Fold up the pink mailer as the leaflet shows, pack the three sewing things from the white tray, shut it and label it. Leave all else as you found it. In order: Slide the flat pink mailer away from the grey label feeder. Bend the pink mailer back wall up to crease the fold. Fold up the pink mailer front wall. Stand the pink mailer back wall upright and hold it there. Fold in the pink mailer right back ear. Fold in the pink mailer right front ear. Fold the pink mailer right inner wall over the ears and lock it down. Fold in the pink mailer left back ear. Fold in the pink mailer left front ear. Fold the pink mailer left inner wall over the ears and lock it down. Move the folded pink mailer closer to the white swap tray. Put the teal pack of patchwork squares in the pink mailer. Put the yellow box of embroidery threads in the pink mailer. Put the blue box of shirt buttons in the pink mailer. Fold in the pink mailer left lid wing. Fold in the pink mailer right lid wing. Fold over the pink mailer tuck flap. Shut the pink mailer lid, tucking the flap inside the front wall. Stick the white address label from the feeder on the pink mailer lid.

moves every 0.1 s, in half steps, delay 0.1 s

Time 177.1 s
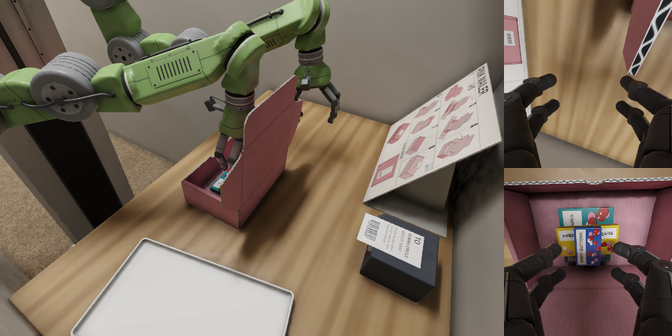C543 R496601371500600500552500586065t518459646i518540646m482540646r482460646e421552363 L549594411523597489410525536080t518548647i518452646m482452647r482548646e462559431

Ri500510500 L576504449477504501500
L584500442474504498500
Rr500498500 L578496436474504498500
Rm500501500 L546494422474504498500
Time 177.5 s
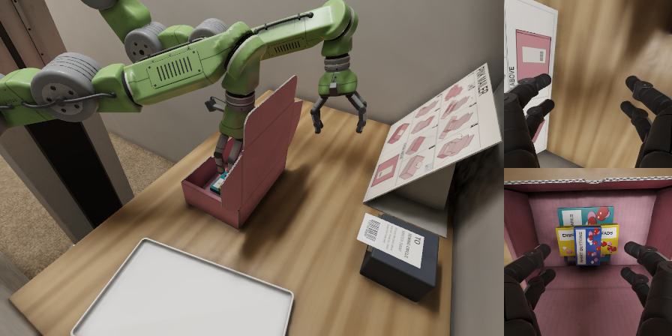C543 R497601371500600500552500586089t518447646i518552647m482552646r482447646e421552363 L567596398520594471411530534090t518553647i518447646m482447647r482553646e479550429

L511490407474504498500
L478492400472504497500
L463492401472504497500
L458496408476504500500
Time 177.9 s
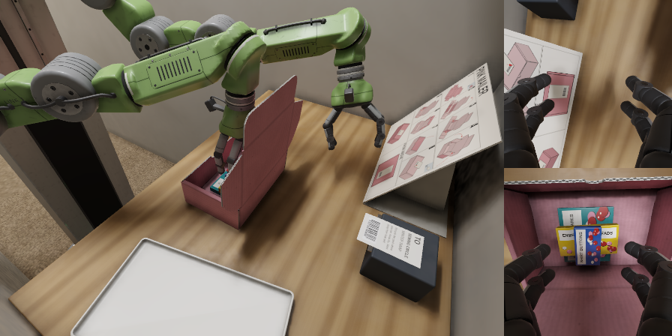C543 R496601371500600500552500586089t518447646i518552647m482552646r482447647e421552363 L567594380520587456412536531090t518553647i518447646m482447647r482553646e480549426

L462494419477504501500
L470496436482502502500
L477496454487502501500
L485496472493502500500
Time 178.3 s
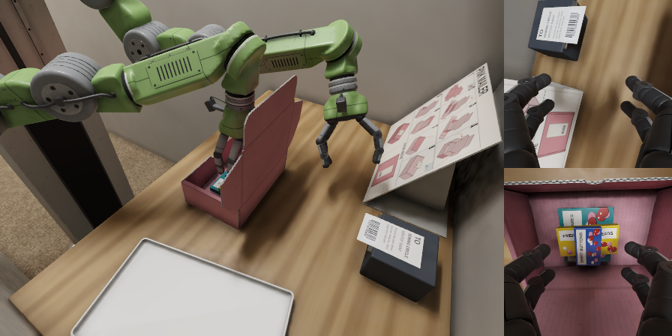C543 R496601371500600500552500586089t518447646i518552647m482552646r482447647e421552363 L560594363518580443412539527090t518553647i518447646m482447647r482553646e475554422

L493498490496500499500
hold
hold
hold
